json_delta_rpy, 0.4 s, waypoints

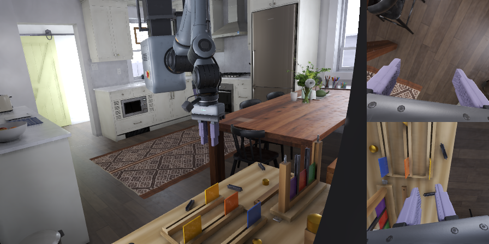R -3 -635 248, 0 0 -100, -61 80 0, 28. L 348 388 220, 10 -9 -99, -79 -61 -2, 94. Base. Camera -281 -1336 520, 26 93 -26, 95 -29 -8

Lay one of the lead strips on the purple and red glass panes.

{"right": {"position": {"x": -67.0, "y": 30.7, "z": -52.6}, "rotation": {"roll": 0.0, "pitch": 0.0, "yaw": 5.1}}, "left": {"position": {"x": -0.8, "y": 0.3, "z": -0.2}}, "base": {"forward": -0.2, "left": -0.2, "turn_left": 0.0}}
